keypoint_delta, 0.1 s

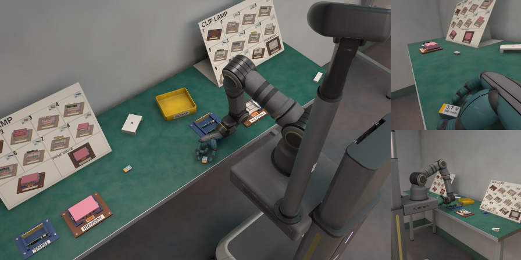R 21 1240 888, -14 62 -77, -98 0 18, 21, tips 13 16 105, 13 62 105, 5 36 63. Base. Camera 1252, -1 77 64, 100 1 0

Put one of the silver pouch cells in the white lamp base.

R500500500492499502508500499t500505500i500494500m500500500 B500500500
